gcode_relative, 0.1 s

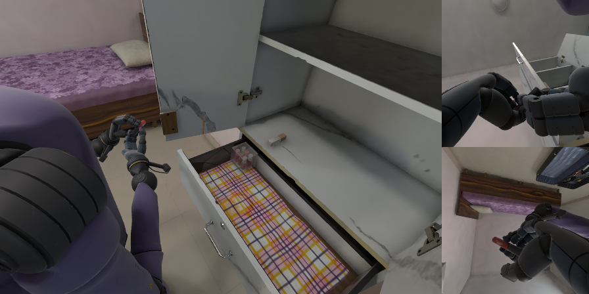R 459 -78 172, 79 23 56, 18 80 -57, 42, tips 17 11 106, 26 69 106, 7 69 106. L 490 -57 171, 24 -97 8, -12 -11 -99, 11, tips 15 -23 106, 26 -49 106, 7 -49 106. Camera -24 -461 639, 72 13 -68, 23 -97 5

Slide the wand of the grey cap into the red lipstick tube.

T1 G91 G1 X-3.8 Y-0.4 Z0.5 A0.0 B0.0 C0.0 S48.2
T2 G91 G1 X4.2 Y0.4 Z-0.3 A0.0 B0.0 C0.0 S0.0
